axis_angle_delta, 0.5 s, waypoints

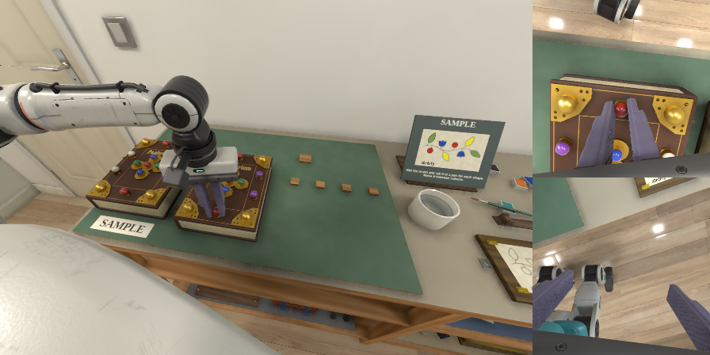R 311 -309 295, 0 0 -100, -17 -98 0, 128. L 331 266 86, 0 0 -100, -53 85 0, 18. Base. Head 27 46. Camera 141 37 478, 62 32 -72, 46 -89 0

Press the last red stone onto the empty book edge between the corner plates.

right position: 0.0 0.0 0.0
left position: 0.1 0.0 -1.0; rotation: -0.36 -0.93 0.06 0.2; gripper: 0.0
base: 0.0 0.0 0.0
